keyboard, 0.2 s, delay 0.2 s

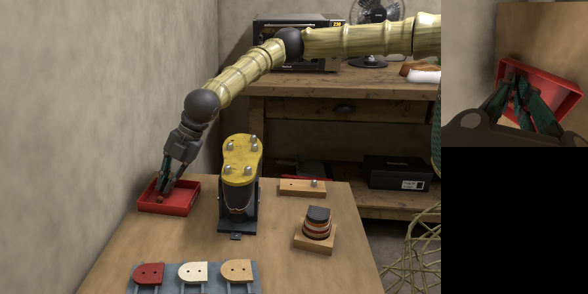R -152 499 867, -44 90 -9, 88 40 -26, 11. Camera 535, -1 41 91, 100 2 0

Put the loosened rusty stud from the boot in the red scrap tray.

> r7 z17
